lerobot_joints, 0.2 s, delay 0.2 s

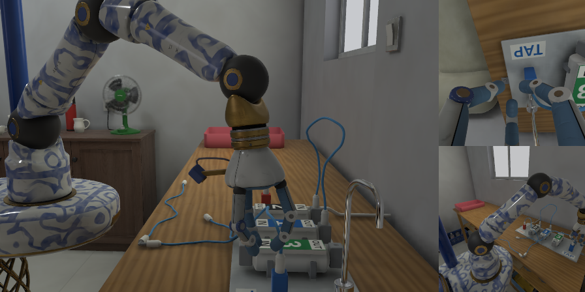R joints 30 43 1 75 -3 54 -80, 574 -300 131, 11 -10 -99, 62 79 -1, 24, tips 0 -20 147, 17 10 147, -18 10 146. Torso joints 513. Base. Camera 548 -875 384, -7 98 -17, 100 7 -1
{"j1.pos": 30.3, "j2.pos": 42.6, "j3.pos": 1.2, "j4.pos": 74.9, "j5.pos": -3.1, "j6.pos": 54.2, "j7.pos": -79.7, "grip.pos": 17, "thumb_x.pos": 0.0, "thumb_y.pos": -20.0, "thumb_z.pos": 146.6, "index_x.pos": 17.5, "index_y.pos": 10.2, "index_z.pos": 146.6, "middle_x.pos": -17.6, "middle_y.pos": 10.2, "middle_z.pos": 146.4, "t1.pos": 513.4, "forward.pos": 0.0, "left.pos": 0.0, "turn_left.pos": 0.0}

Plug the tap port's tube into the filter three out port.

{"j1.pos": 23.4, "j2.pos": 36.7, "j3.pos": -5.8, "j4.pos": 79.6, "j5.pos": -4.1, "j6.pos": 64.0, "j7.pos": -58.8, "grip.pos": 18, "thumb_x.pos": 0.0, "thumb_y.pos": -19.2, "thumb_z.pos": 146.5, "index_x.pos": 17.5, "index_y.pos": 10.4, "index_z.pos": 146.5, "middle_x.pos": -17.3, "middle_y.pos": 10.2, "middle_z.pos": 146.4, "t1.pos": 513.4, "forward.pos": 0.0, "left.pos": -0.1, "turn_left.pos": 0.0}
